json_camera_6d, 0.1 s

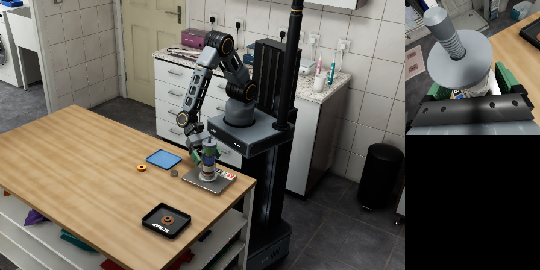R 22 89 1657, 45 80 -38, -84 25 -47, 85. Base. Camera 1001, 3 -87 -49
{"arm": {"position": [0.022, 0.089, 1.657], "rotation": [0.286, -0.539, -0.792, -0.844, 0.249, -0.475], "gripper": 0.085}, "base": [0.000, 0.000, 0.000]}

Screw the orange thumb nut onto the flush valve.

{"arm": {"position": [0.018, 0.083, 1.660], "rotation": [0.318, -0.503, -0.803, -0.830, 0.262, -0.492], "gripper": 0.085}, "base": [0.000, 0.000, 0.000]}
